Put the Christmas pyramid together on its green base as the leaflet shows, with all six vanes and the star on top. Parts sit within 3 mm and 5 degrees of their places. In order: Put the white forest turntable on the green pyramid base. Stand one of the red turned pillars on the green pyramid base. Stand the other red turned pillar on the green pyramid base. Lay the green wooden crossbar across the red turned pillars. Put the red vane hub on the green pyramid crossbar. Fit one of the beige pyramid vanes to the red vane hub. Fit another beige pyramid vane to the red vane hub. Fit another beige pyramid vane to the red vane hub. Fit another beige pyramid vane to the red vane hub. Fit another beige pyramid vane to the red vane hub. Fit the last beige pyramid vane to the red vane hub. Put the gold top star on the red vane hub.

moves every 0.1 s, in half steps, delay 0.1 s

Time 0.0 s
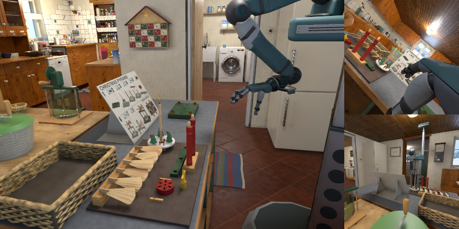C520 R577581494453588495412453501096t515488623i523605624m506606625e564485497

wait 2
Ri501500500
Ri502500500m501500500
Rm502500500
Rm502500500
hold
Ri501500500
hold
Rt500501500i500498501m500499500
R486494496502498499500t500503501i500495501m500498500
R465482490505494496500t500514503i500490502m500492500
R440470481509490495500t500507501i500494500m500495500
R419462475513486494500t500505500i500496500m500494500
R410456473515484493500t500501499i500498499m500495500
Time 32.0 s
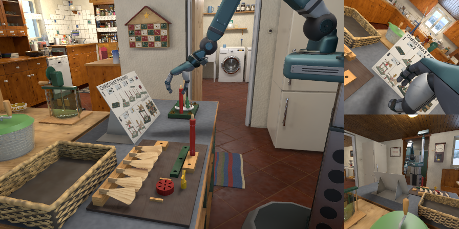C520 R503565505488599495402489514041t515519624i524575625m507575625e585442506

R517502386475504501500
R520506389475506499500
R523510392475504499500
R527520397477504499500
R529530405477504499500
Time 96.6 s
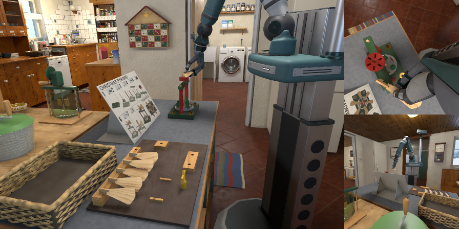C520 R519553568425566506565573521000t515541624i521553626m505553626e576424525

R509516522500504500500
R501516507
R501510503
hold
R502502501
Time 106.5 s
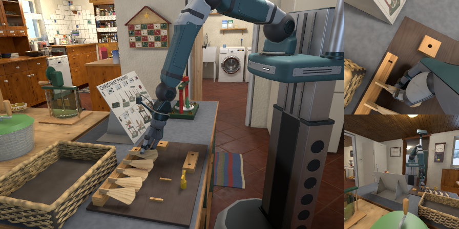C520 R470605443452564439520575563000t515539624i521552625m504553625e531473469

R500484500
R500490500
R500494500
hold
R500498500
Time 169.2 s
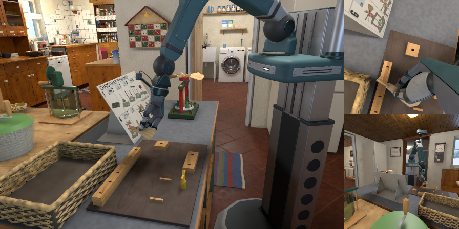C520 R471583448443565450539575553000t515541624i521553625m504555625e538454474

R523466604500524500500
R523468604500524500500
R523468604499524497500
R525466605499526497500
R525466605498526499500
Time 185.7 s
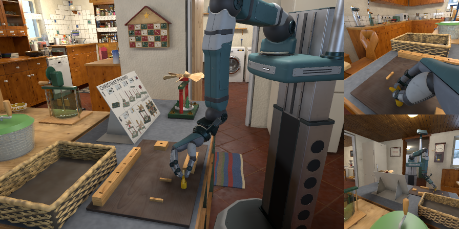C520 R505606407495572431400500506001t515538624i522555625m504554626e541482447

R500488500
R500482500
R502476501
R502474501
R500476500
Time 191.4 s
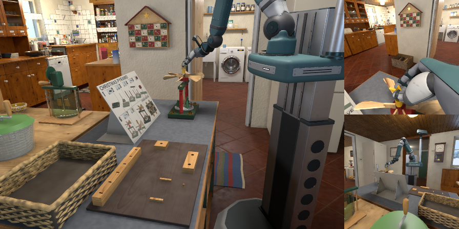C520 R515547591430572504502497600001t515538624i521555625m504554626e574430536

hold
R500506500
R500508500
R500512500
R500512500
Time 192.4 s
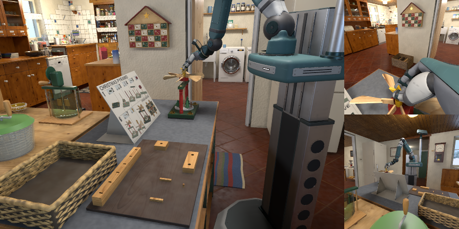C520 R516552591432574504500495600001t515538624i521555625m505554626e571433539

hold
Rt501510497i500493498m500496498
Rt500504499i500498499m500498499
Rt500499500i500501500m500501500
Rt500497500i500503500m500503500
Rt500495500i500505500m500505500
Rt500491500i500509500m500510500
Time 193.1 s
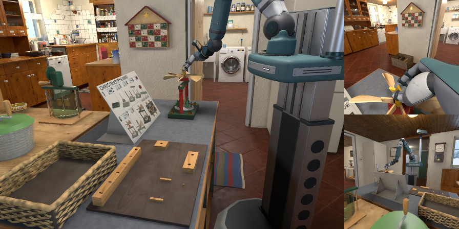C520 R516553591432574504500495600005t516536624i521556626m505556626e571434540

Rt500494500i500507500m500508500
Ri500504500
hold
hold
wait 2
R507488499
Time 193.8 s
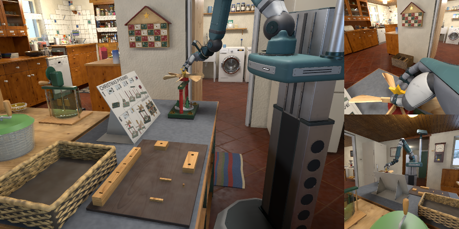C520 R516553591432574504500495600021t516529624i521564625m504565626e571434540

R518472500501502498500t499500500
R528456502501504498500
R535448506501506498500
R538444514501508498500
R538442523501510498500
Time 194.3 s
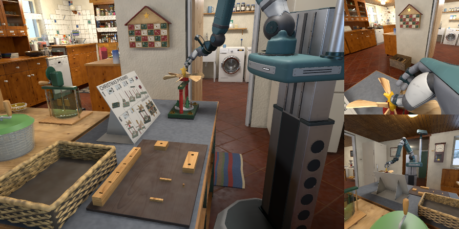C520 R521545591433574506503495600021t515529624i521564625m504565626e578428534

R538440532500512500500
R539440534499514502500
R541440535499514502500
R541442535500512500500
R534450532500510500500
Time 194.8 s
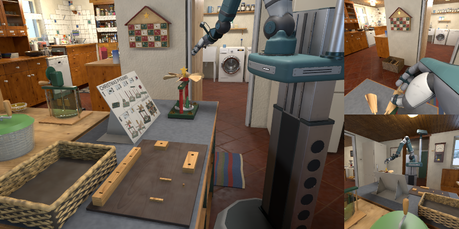C520 R531529599434574513513495599021t515529624i521564625m504565626e590420524

R525462525500510500500
R518476518
R511486510500504500500
hold
hold
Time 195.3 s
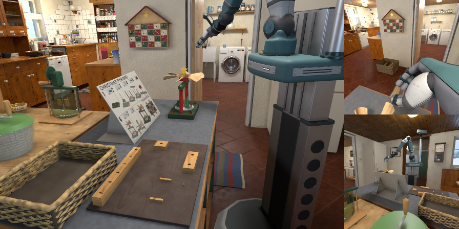C520 R536521604434574517520495598021t515529624i521564625m504565626e595418518

hold
hold
hold
hold
hold
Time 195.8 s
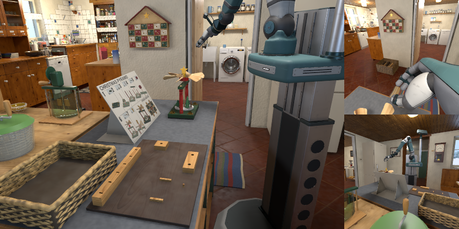C520 R537520605434574517520495598021t515529624i521564625m504565626e595418518

hold
hold
hold
hold
hold
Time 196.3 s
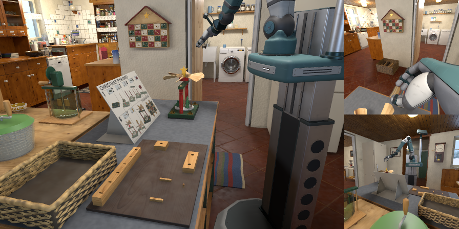C520 R537520605434574517520495598021t515529624i521564625m504565626e595418518

done
